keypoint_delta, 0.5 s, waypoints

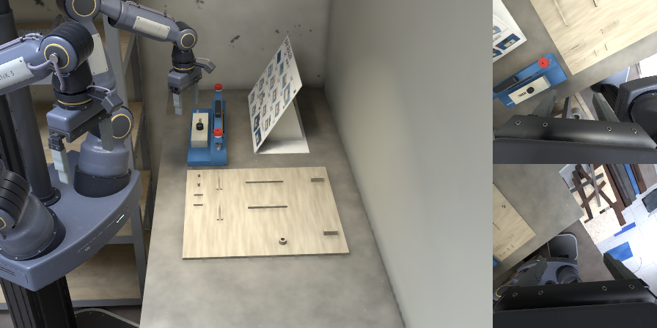R -293 618 918, 0 100 0, -45 0 -89, 110. L -179 876 1601, 0 100 0, -51 0 -86, 70. Base. Camera 1138, 0 56 83, 100 0 0

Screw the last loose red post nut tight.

done
